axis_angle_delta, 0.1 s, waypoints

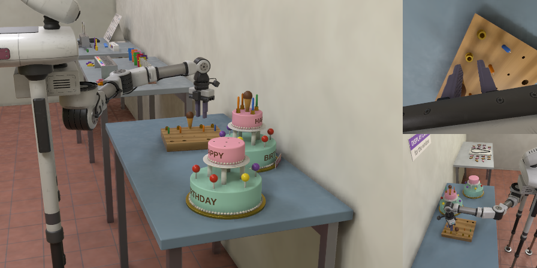R 787 338 98, 0 0 -100, 56 -83 0, 27. Base. Camera 147 -1759 709, 28 91 -30, 96 -29 0

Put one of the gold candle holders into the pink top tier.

position: 0.1 -0.1 -4.3; rotation: 0.74 -0.68 0.01 0.3
base: 0.0 0.0 0.0
